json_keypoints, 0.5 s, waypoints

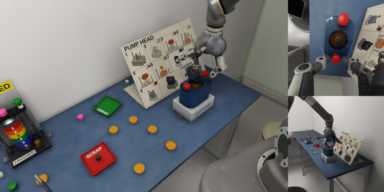R 558 -140 176, 3 1 -100, 92 39 4, 33, tips 0 -29 176, 30 125 157, 0 27 178, -30 124 158. Base. Camera -13 329 703, 70 -23 -68, -37 -92 -7
{"arm": {"points": [553.9, -141.8, 295.5, 533.5, -150.5, 174.6, 582.4, -129.6, 176.6], "thumb": [0.0, -29.3, 175.5], "index": [30.3, 124.5, 157.0], "middle": [0.0, 27.2, 177.8], "ring": [-30.3, 124.0, 157.5]}, "base": [0.0, 0.0, 0.000]}

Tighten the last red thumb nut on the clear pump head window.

{"arm": {"points": [557.1, -143.8, 295.3, 551.7, -160.8, 174.6, 565.4, -118.5, 176.3], "thumb": [0.0, -25.3, 175.5], "index": [30.3, 124.4, 157.2], "middle": [0.0, 23.2, 177.8], "ring": [-30.3, 124.7, 156.9]}, "base": [-0.2, 0.0, 0.000]}
